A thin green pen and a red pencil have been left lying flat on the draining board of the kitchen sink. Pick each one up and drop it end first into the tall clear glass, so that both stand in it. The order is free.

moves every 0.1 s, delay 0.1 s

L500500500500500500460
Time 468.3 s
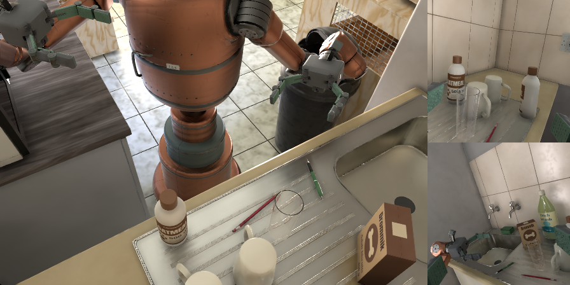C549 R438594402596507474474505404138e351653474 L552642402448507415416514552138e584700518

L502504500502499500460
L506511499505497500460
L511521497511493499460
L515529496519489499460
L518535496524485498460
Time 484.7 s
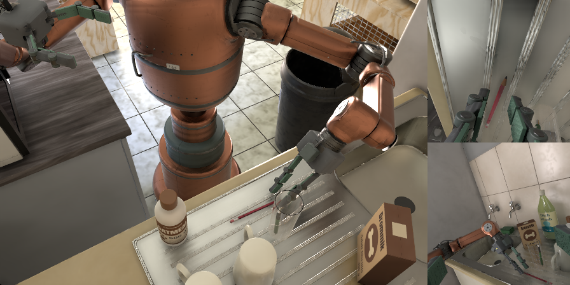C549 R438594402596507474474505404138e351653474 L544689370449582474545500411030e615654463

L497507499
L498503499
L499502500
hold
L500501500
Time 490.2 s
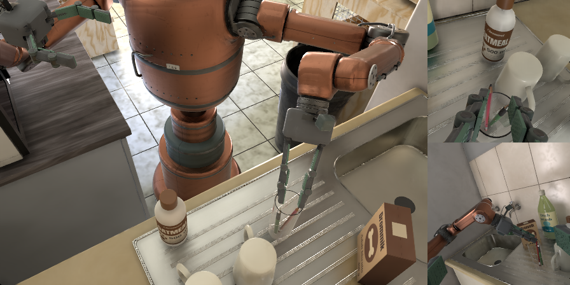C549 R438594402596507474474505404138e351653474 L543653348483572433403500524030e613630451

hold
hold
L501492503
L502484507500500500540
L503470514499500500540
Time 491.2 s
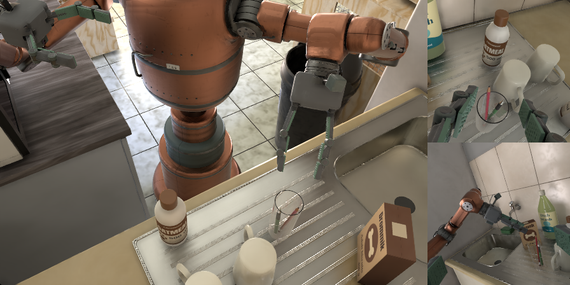C549 R438594402596507474474505404138e351653474 L545632358483571432403500524070e613629451

L504467515501500499540
L502477511500500500540
L501488506500500500540
L500495503500500500540
hold
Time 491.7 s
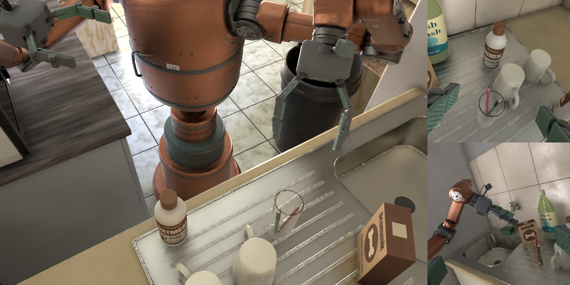C549 R438594402596507474474505404138e351653474 L546623362483571432403500525111e613627450

hold
hold
hold
hold
hold
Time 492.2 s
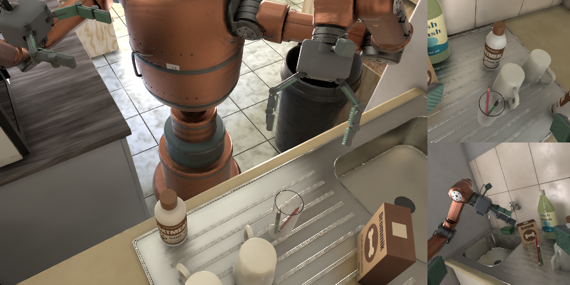C549 R438594402596507474474505404138e351653474 L546622362483572432403500525137e613626450

hold
hold
hold
hold
hold
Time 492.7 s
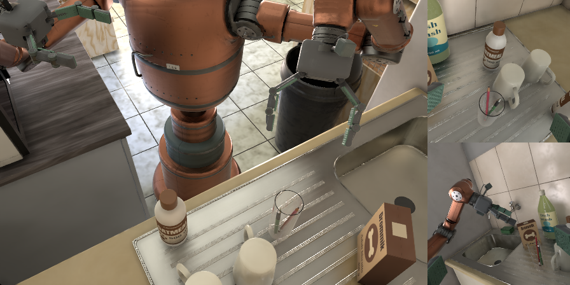C549 R438594402596507474474505404138e351653474 L546622362483572432403500525137e613626450

done
